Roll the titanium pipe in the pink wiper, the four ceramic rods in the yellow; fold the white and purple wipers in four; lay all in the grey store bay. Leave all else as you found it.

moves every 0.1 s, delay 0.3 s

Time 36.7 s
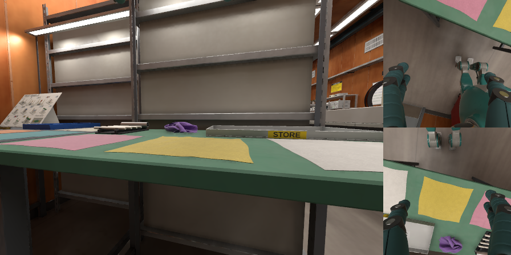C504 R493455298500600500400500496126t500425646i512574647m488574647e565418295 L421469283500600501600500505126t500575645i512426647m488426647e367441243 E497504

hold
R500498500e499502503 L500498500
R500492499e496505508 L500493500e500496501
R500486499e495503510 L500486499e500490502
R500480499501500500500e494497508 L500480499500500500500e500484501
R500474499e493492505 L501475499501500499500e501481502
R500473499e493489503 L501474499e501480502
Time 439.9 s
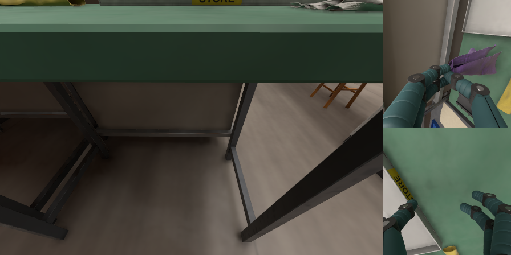C543 R503485322492600503471501404084t500439646i512550647m488530647e580425304 L426432369499570572510572431000t500503645i512497648m488499646e383426279 E500543

hold
hold
hold
hold
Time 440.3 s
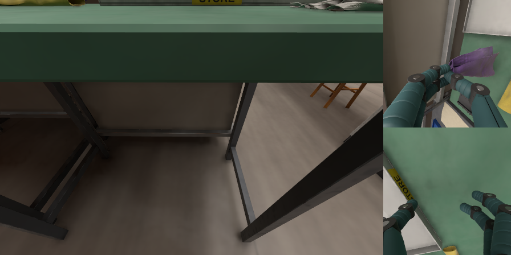C543 R503485322492600504471501404084t500439646i512550647m488530647e580425304 L426432368499569572510572431000t500503645i512497648m488499646e383426279 E500543

hold
hold
hold
hold
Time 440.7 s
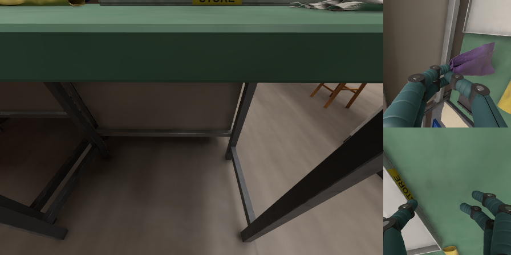C543 R503485322492600504471501404084t500439646i512550647m488530647e580425304 L426432369499569572510572431000t500503645i512497648m488499646e383426279 E500543

hold
hold
hold
hold
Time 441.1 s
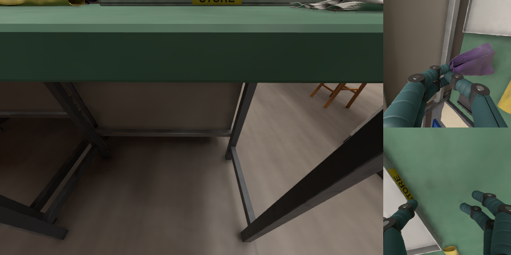C543 R503485322492600504471501404084t500439646i512550647m488530647e580425304 L426432369499569572510572431000t500503645i512497648m488499646e383426279 E500543

hold
hold
hold
hold
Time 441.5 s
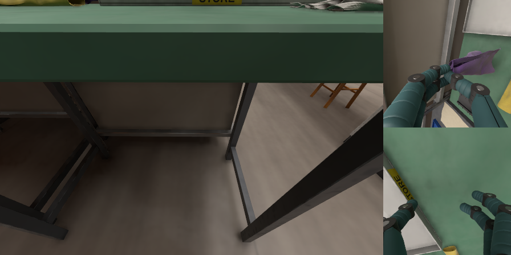C543 R503485322492600504471501404084t500439646i512550647m488530647e580425304 L426432369499569572510572431000t500503645i512497648m488499646e383426279 E500543

hold
hold
hold
hold
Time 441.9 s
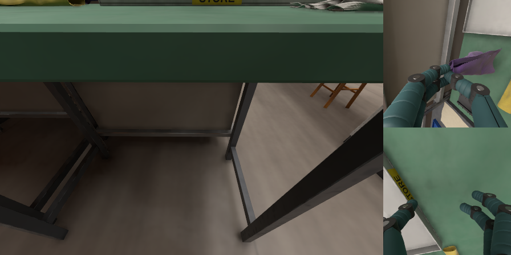C543 R503485322492600504471501404084t500439646i512550647m488530647e580425304 L426432369499569572510572431000t500503645i512497648m488499646e383426279 E500543

hold
R500499500 L500499500
R500495500e501506503 L500494500e500499501
R500488500501500500500e502510505 L500487499501501500500e500496503
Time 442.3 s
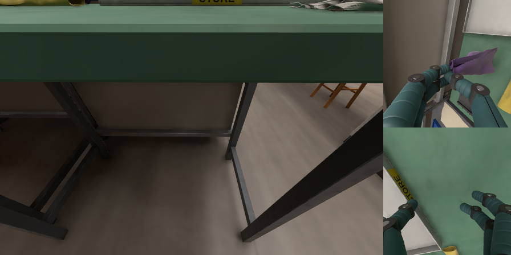C543 R503485322492600504471501404084t500439646i512550647m488530647e580425304 L426432369499569572510572431000t500503645i512497648m488499646e383426279 E500543

R501482500e501505504 L500481499e501490502
R500476500e499499502 L500476498e503485502
R500472500e498495501 L501472498e505482502
R500476500501500500500e498491499 L500475499e503481500
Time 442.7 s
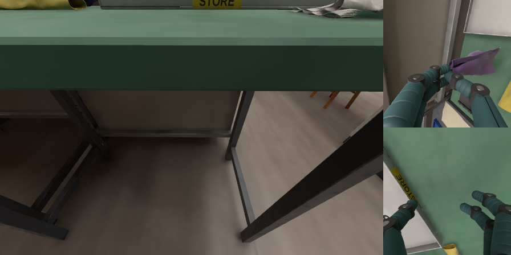C543 R503484322492600504471502404084t500439646i512550647m488530647e581428305 L426430368499569573509572431000t500503645i512497648m488499646e383426279 E500543

R500479499e498488497 L500478499501500500500e502480498
R500476500e498485496 L500476499e502478496
R500480500e498486495 L500479499e502479496
R500480500e498485494 L500479499e503478495
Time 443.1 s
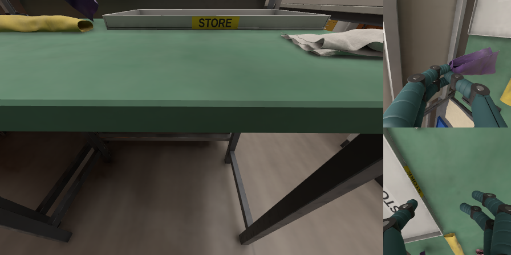C544 R505485320492600505469503405084t500439646i512550647m488530647e582439303 L429431367500569573508573432000t500503645i512497648m488499646e386431280 E500543

R500479500501500500500e498484493 L500478499501500500500e503477494
R500480499e498485492 L500480499e503478494
R500481499e497485491 L500481499e504478493
R500482500e497485489 L500482500e505478493
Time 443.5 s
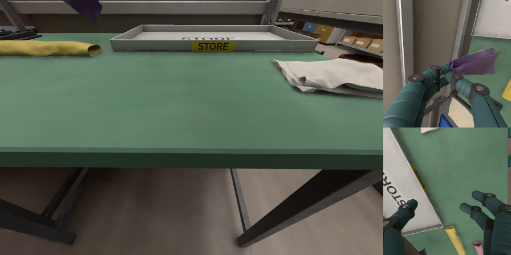C543 R508483318492600506470503405084t500439646i512550647m488530647e584440298 L432428364500568574508573432000t500503645i512497648m488499646e390429276 E500543

R501484500e496488488 L500486501e507479493
R500487501499500500500e494491486 L500490503499500500500e508480492
R500495501498500500500e493496486 L500498504498500500500e509485493
R500504501498501500500e495506493 L500507505498500500500e507495498
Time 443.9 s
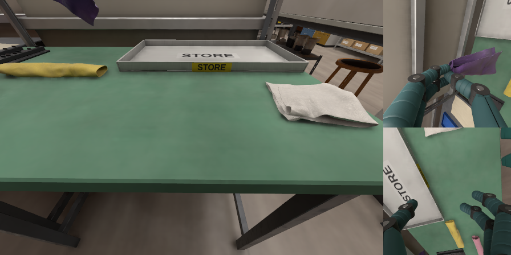C543 R504489316492600506471504404084t500439646i512550647m488530647e579448294 L427434361499567574509574433000t500503645i512497648m488499646e389434270 E500543

R501507501e498509499 L500509505
R500504501499500500500 L500506503
hold
hold
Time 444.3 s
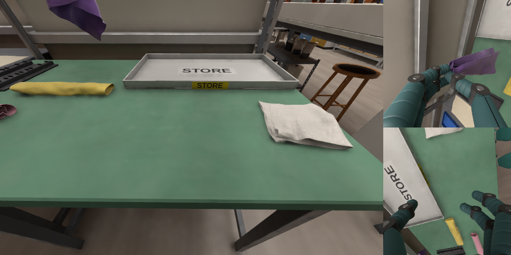C543 R505495315492600504469502405084t500439646i512550647m488530647e578455287 L429441362500569573508573432000t500503645i512497648m488499646e392437267 E500543

hold
hold
hold
hold
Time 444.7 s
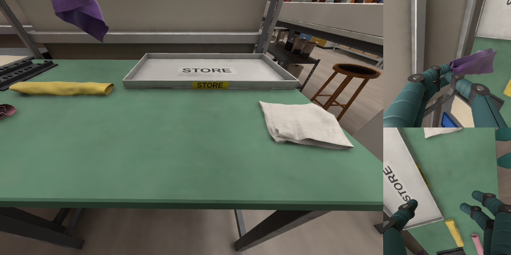C544 R500499316492600503469501405084t500439646i512550647m488530647e572460288 L424446364500569572508572431000t500503645i512497648m488499646e387441268 E500543

E501498
E504480
E508450
E513415
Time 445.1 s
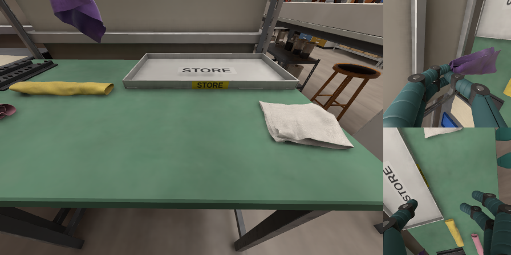C544 R500499316492600503469501405084t500439646i512550647m488530647e572460288 L424445364500569572508572431000t500503645i512497648m488499646e387441268 E500543

E518390
E520379
E518387
E514411
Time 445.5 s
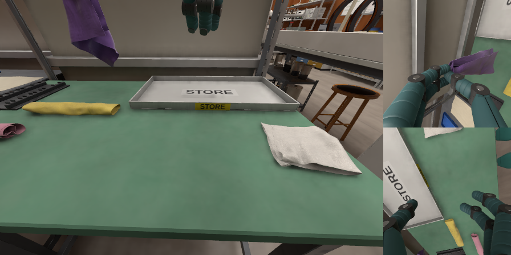C536 R507499314492600504467501405084t500439646i512550647m488530647e579459284 L432445364502569572507572431000t500503645i512497648m488499646e393440269 E502530

E508446
hold
hold
hold
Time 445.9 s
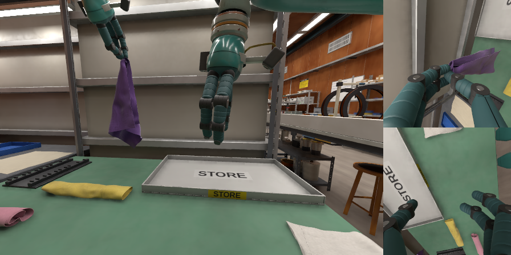C508 R512509314493600504460501408084t500439646i512550647m488530647e581469279 L441455369507569572502572431000t500503645i512497648m488499646e395451278 E506505

hold
hold
hold
hold
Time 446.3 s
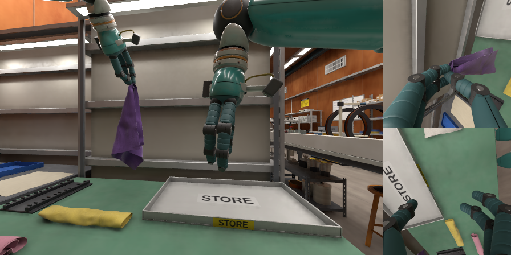C501 R515513314493600504458501409084t500439646i512550647m488530647e583474277 L445460370509569572500572431000t500503645i512497648m488499646e397455280 E507500

hold
hold
hold
L500500500499500500500
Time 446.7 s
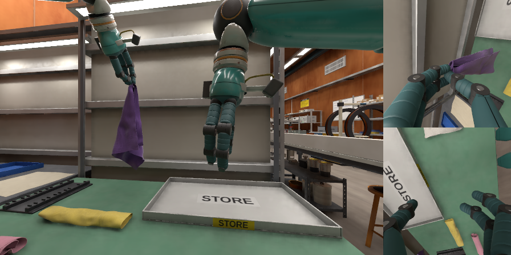C501 R515513314493600504458501409084t500439646i512550647m488530647e583474277 L445460370509569572500572431000t500503645i512497648m488499646e397455280 E507500

hold
hold
hold
hold
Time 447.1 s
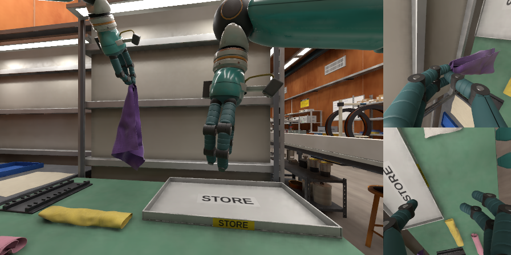C501 R515513314493600504458501409084t500439646i512550647m488530647e583474277 L445460370509569571500572430000t500503645i512497648m488499646e397455280 E507500

hold
hold
hold
B495503500
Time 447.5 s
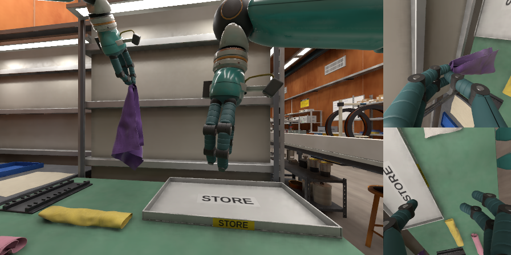C501 R515513314493600504458501409084t500439646i512550647m488530647e583474277 L445460370509570571500572430000t500503645i512497648m488499646e397455281 E507500

B484509500
R499499498 B471516501
B461521502
B459522501
L499499498 B466519501
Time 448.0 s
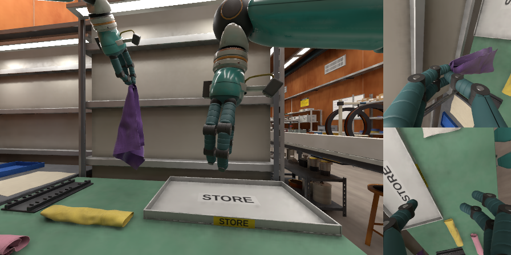C501 R514514313492600504458500409084t500439646i512550647m488530647e581474275 L445460370509570571499571430000t500503645i512497648m488499646e396455279 E507500

L502502502500500500500 B479511501
R503503505 L504503506
hold
hold
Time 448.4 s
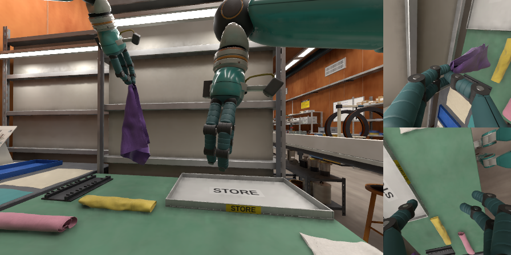C500 R512516311493600505458502409084t500439646i512550647m488530647e581477275 L442463367509569572500572431000t500503645i512497648m488499646e395459278 E507500

hold
hold
hold
hold
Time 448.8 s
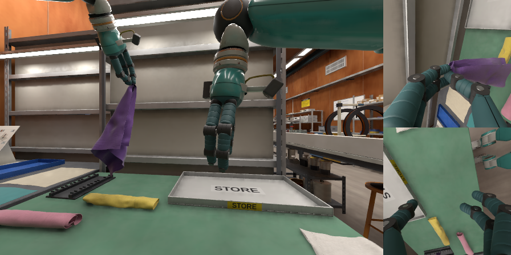C500 R517511309493600504460501409084t500439646i512550647m488530647e586471273 L446457364508570571501572430000t500503645i512497648m488499646e400452273 E507500

hold
hold
hold
hold
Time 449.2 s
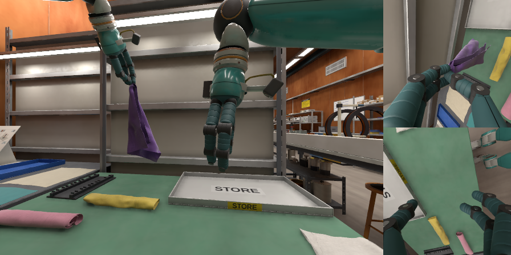C500 R517510309493600504460501409084t500439646i512550647m488530647e586471273 L446457364508569572501572430000t500503645i512497648m488499646e400452273 E507500

hold
hold
hold
hold
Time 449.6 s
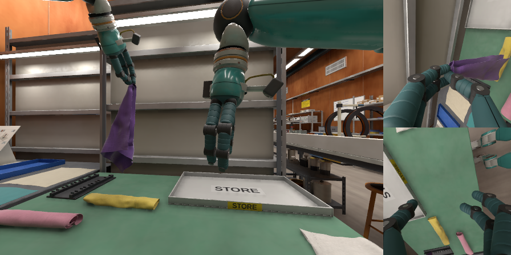C500 R517510309493600504460501409084t500439646i512550647m488530647e586471273 L446457364508569572501572430000t500503645i512497648m488499646e400452273 E507500

L500500500
hold
hold
hold
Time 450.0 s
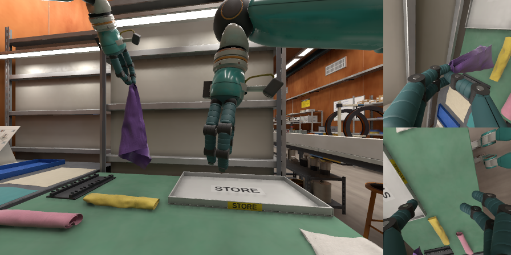C500 R517510309493600504460501409084t500439646i512550647m488530647e586471273 L446457364508569572501572430000t500503645i512497648m488499646e400452273 E507500

hold
hold
hold
hold
